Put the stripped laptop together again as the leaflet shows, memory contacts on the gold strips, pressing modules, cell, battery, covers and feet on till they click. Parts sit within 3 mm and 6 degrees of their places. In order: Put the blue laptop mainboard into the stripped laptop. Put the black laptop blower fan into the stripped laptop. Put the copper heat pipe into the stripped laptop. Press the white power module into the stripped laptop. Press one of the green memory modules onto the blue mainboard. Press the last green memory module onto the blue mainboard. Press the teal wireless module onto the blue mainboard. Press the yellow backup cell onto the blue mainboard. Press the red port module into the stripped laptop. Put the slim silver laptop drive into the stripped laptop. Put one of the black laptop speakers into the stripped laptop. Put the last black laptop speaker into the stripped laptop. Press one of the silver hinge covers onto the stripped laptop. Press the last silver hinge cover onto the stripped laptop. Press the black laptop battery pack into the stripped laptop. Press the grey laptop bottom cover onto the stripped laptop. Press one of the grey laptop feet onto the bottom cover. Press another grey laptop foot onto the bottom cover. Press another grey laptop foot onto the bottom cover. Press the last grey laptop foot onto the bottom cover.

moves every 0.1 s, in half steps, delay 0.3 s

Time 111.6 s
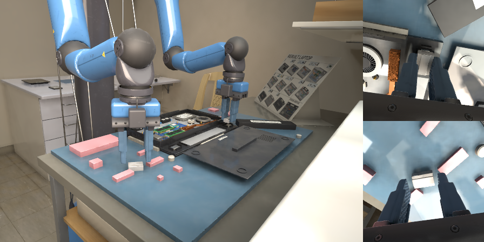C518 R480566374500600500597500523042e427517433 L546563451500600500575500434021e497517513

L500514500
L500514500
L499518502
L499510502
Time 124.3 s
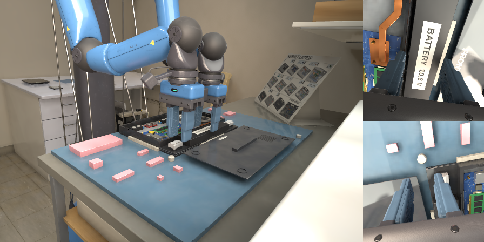C518 R503557390500600500425500566032e438514434 L523562425500600500575500434047e495513499

hold
L500502500
L500506500
L500508500
L499510502
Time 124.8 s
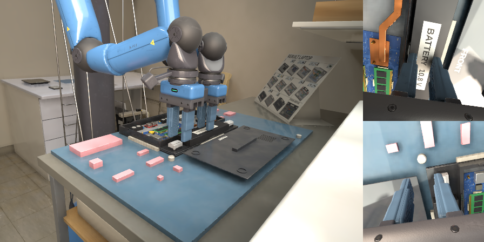C518 R503557390500600500425500566032e438514434 L523562425500600500575500434021e495513499

L499512502
L499516502
L500518500
hold
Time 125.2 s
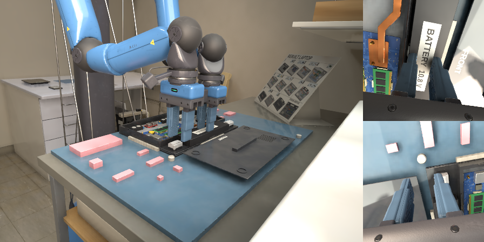C518 R503557390500600500425500566032e438514434 L523563425500600500575500434021e495513499

L499508502
L499500502
L499496502
hold
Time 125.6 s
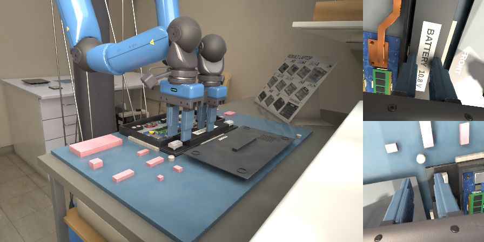C518 R503557390500600500425500566032e438514434 L523563425500600500575500434022e495513499

hold
hold
hold
hold
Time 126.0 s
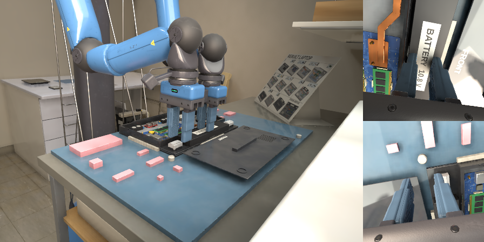C518 R503557390500600500425500566032e438514434 L523563425500600500575500434021e495513499

L500498500
L500494506500500500512
L503490526
L506488554
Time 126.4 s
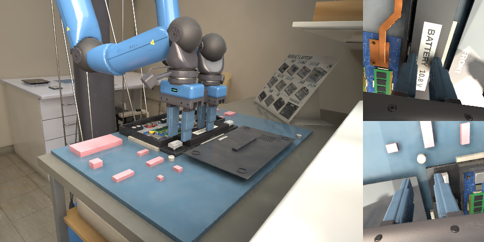C518 R503557390500600500425500566032e438514434 L523563425500600500575500434021e495513500

L513492588
L517496616
L517500631
L517500637
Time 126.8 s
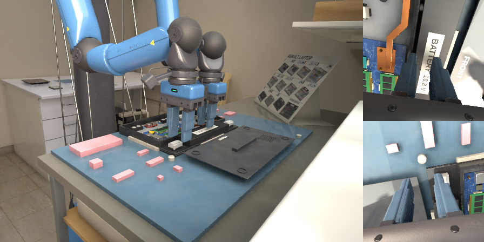C518 R503557390500600500425500566032e438514434 L524561431500600500575500434028e494515504

L518500639
L517502635
L515502622
L513500602
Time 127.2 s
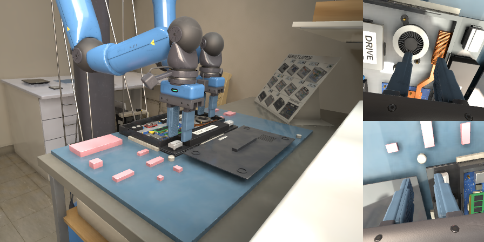C518 R503557390500600500425500566032e438514434 L527561458500600499575500434033e487520525

L511500568
L506502535
L502502513
hold
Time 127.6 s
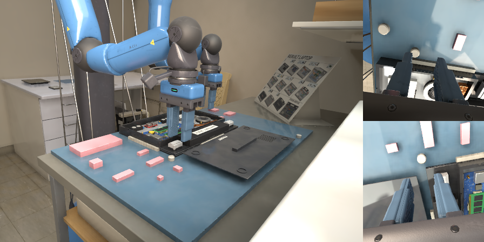C518 R503557390500600500425500566032e438514434 L530561485500600499575500434033e475520540

hold
hold
R505500504
R517500505
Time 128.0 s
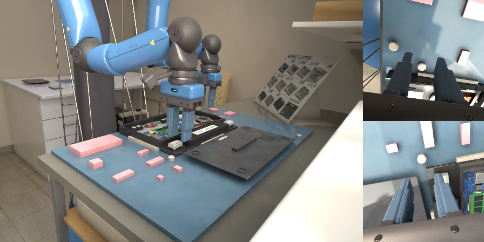C518 R503557390500600500425500566032e438514434 L531561489500600500575500434033e472519541

R542500513
R566500522
R592498528
R611498534
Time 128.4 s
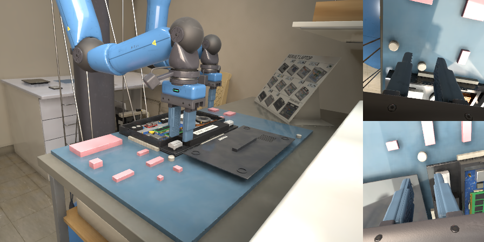C518 R505557390500600500425500566032e439514433 L531561489500600500575500434033e472519541

R618498538
R612498536
R599498532 L500498500
R580498525
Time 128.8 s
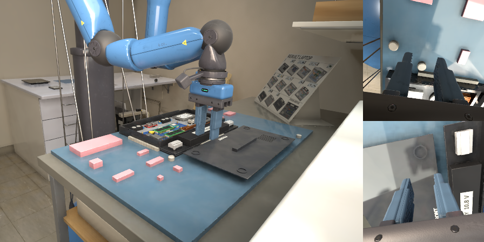C518 R524557397500600500425500566032e453507431 L531561489500600500575500434033e473519541

R550498515
R523498507
R508500502
hold
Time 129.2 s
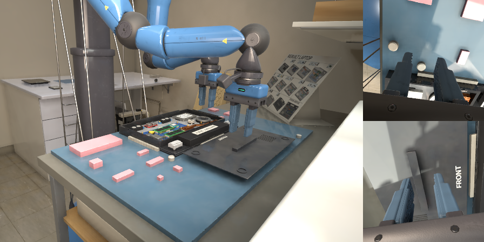C518 R546557404499600500425500566032e471495431 L531561489500600500575500434033e473519541

hold
hold
R500502500500500500492
R500508500
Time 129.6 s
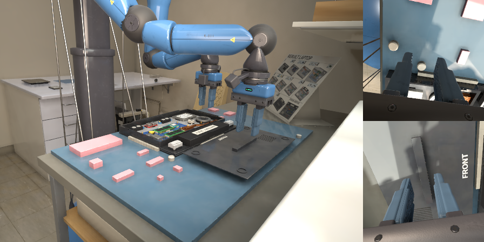C518 R549557405500600500425500566032e473492431 L531561489500600500575500434033e473519541

R500518500
R498526499
R498530499 L500500500
R499530502
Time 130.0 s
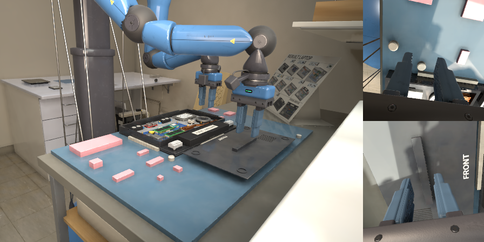C518 R549559405500600500425500566030e473492431 L531561489500600500575500434033e473519541

R499520502
R500510500
hold
hold
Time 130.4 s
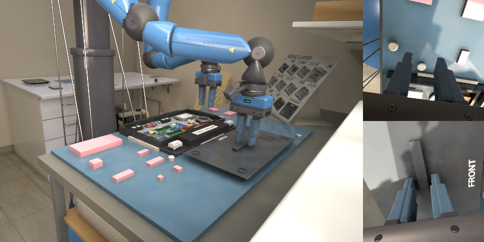C518 R549565405500600500425500566024e474491430 L531561489500600500575500434033e473519541

hold
R500500500500500500476
hold
hold
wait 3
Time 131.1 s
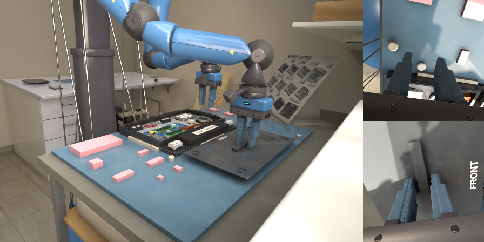C518 R549566405500600500425500566024e475490430 L531561489500600500575500434033e473519541

hold
hold
R498496501
R498490501
R491480510
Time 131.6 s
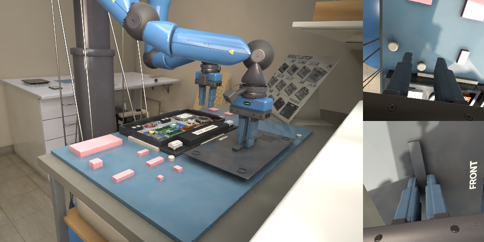C518 R549566405500600500425500566013e475490430 L531561489500600500575500434033e473519541

R474468523
R452466542
R432474559
R418484571
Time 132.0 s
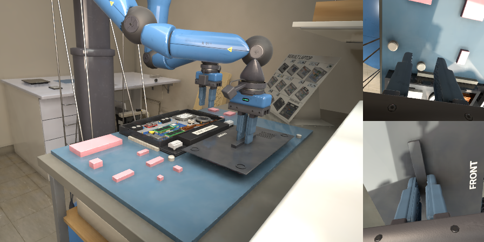C518 R547563406500600500425500566013e473492431 L531561489500600500575500434033e473519541

R408494581
R401500585
R398500588
R403500585
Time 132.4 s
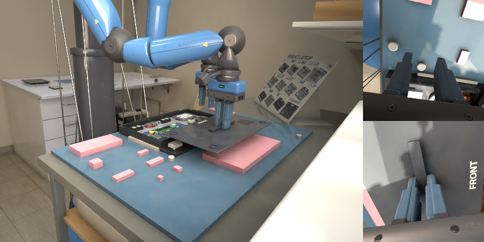C518 R532558419501600500425501566013e457507439 L531561489500600500575500434033e473519541

R414500576
R429500560
R457502537
R480502517
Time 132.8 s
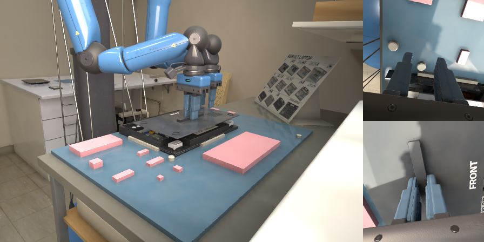C518 R510558438501600500425501566013e435517448 L531561489500600500575500434033e473519541

R494500506
hold
hold
hold
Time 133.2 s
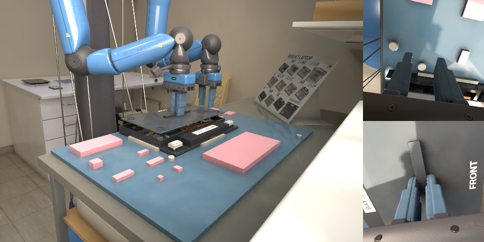C518 R502558444500600500425500566013e425519451 L531561489500600500575500434033e473519541

R500500500
R500504500
R500508500
R499510502
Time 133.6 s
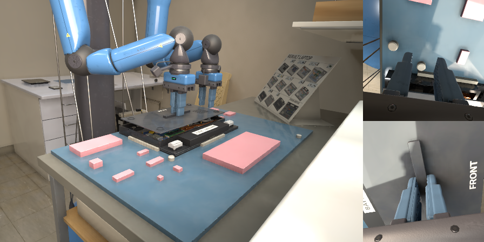C518 R502558445500600500425500566013e425519451 L531561489500600500575500434033e473519541

R499510502
R500510500
R500510500
R500512500
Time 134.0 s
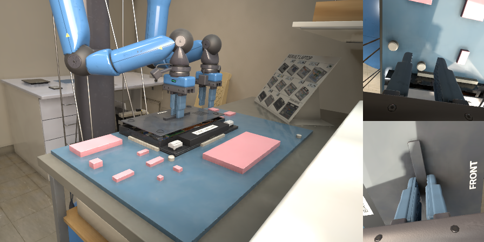C518 R502560445500600500425500566013e424519451 L531561489500600500575500434033e473519541

R500514500
R500514500
R499520502
R499522502
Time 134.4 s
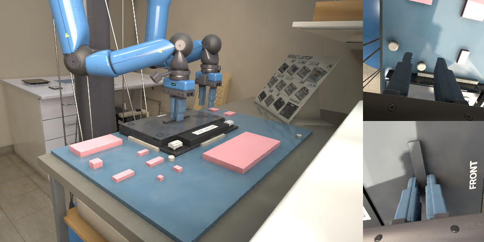C518 R502563444500600500425500566013e424519451 L531561489500600500575500434033e473519541

R499514502
R499504502
R499502502
hold
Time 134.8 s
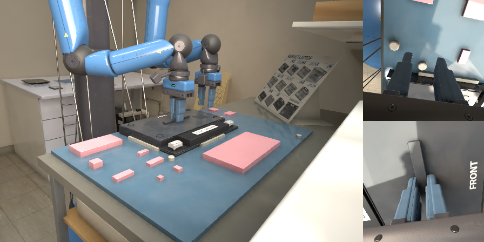C518 R502563444500600500425500566013e424519451 L530561489500600500575500434033e473519541

hold
R500498500500500500500
hold
hold
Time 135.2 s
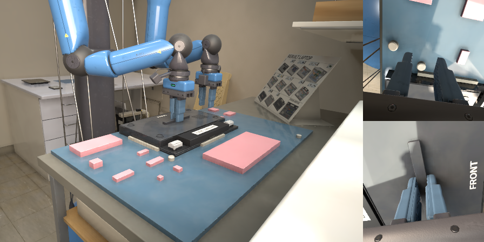C518 R502563444500600500425500566013e423520451 L531561489500600500575500434033e473519541

hold
R499500502500500500510
R499500502500500500507
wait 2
L500500500500500500492
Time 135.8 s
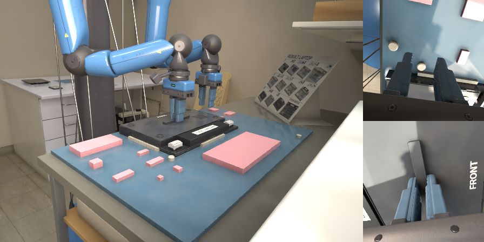C518 R502563444500600500425500566013e423520451 L531561489500600500575500434033e473519541

R500496500 L495502494
R500492500 L489506488
R501484498 L486516483
R498478493499500502514 L484524483
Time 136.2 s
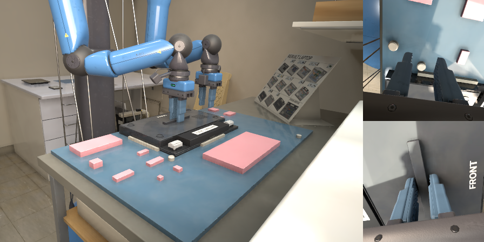C518 R502563445500600500425500566020e423520451 L531561489500600500575500434033e473519541

R490482470 L491530489
R480492442500500500500 L497532497
R466498412 L499522498
R456500390 L499510498
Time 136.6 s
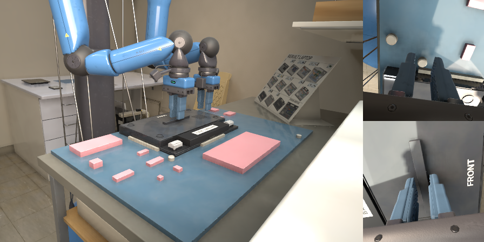C518 R502560444500600500425500566020e424519451 L528564486500600500575500434025e473519542

R453500379 L500504500
R453500375
R453500375
R453500375
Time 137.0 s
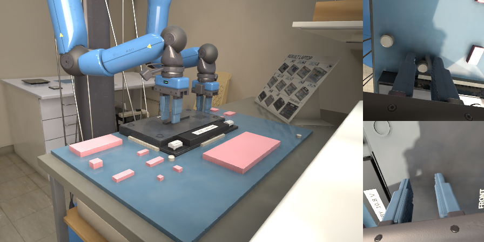C518 R495559426500600500425500566034e421520449 L528569485500600500575500434025e473519543

R453500373
R453500373
R456500384
R463498403
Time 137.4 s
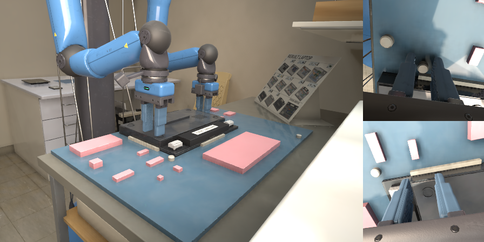C518 R485559399500600501425500566034e422519444 L528569486500600500575500434025e473519543

R474498434
R486500464
R496500486
R499498496
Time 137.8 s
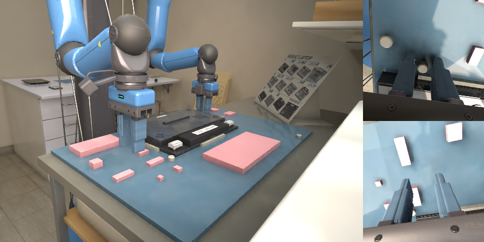C518 R476559374500600501425500566034e426517434 L528569485500600500575500434025e473519543

hold
hold
hold
L500500500500500500474
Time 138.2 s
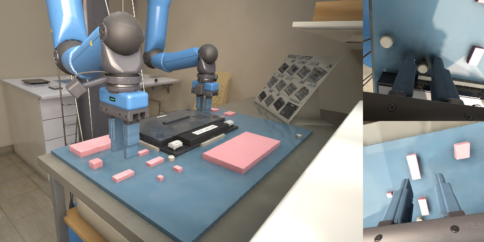C518 R475559369500600500425500566034e427516431 L528569486500600500575500434025e473519543

hold
hold
hold
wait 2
L498494499
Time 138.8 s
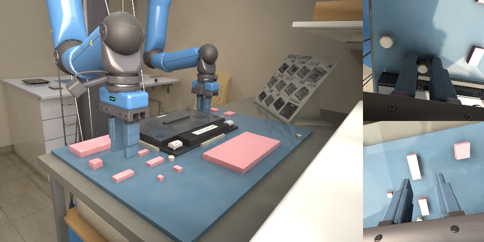C518 R475559369500600500425500566034e427516431 L528569485500600500575500434015e473519543

L498484499
L496468493500498500500
L489448476500492500500
L475444453500486500500
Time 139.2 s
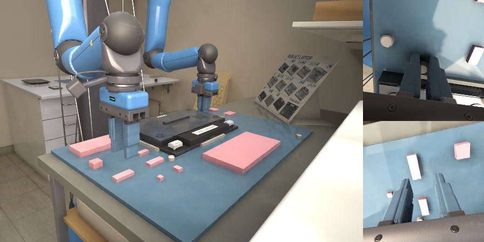C518 R475559369500600500425500566034e427516431 L528568485500600500575500434014e473519543

L460464425502478501500
L451486401499472502500
L445496391499468502500
L443498386499466502500
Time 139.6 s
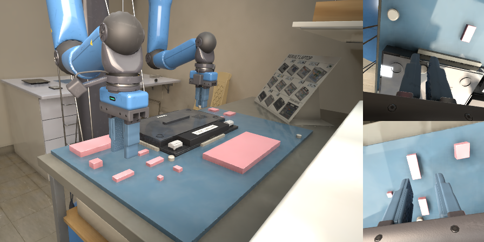C518 R475559369500600500425500566034e427516431 L524558478501600500581499441014e476520541

L441500386499466502500
L441500386498466501500
L443500386498466501500
L443500386499466502500
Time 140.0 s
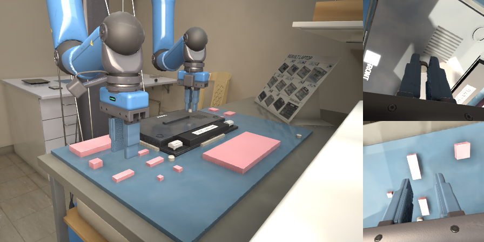C518 R475559369500600500425500566034e427516431 L512557454500600501592500462014e484520528

L443500386500466500500
L445500391498468499500
L451500406498472501500
L463500428498478501500
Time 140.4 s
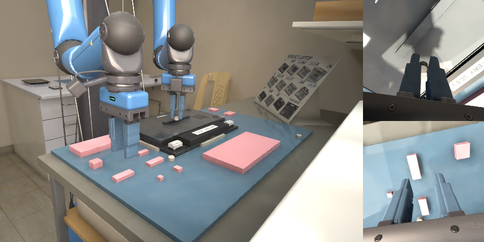C518 R475559369500600500425500566034e427516431 L500557429500600501599500486014e487517508

L477500458498488501500
L491500481500494500500
hold
hold
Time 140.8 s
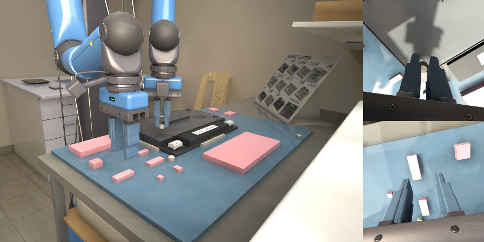C518 R474559369500600500425500566034e427516431 L491557411500600500600500505014e486510491

hold
hold
hold
L499504502
